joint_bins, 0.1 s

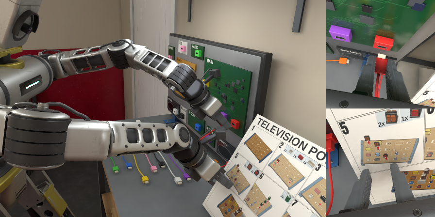R joints 96 32 -113 81 -114 33 -135, 650 -116 110, 66 28 -70, 39 -92 0, 30. L joints 103 -3 -109 52 -111 74 -97, 667 30 208, 64 26 -72, 39 -92 1, 17. Torso joints 390. Base. Camera 508 -711 524, -3 94 -35, 100 4 1

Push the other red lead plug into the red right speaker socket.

128 128 128 128 128 128 128 69 128 127 128 125 128 127 126 0 128 128 128 128
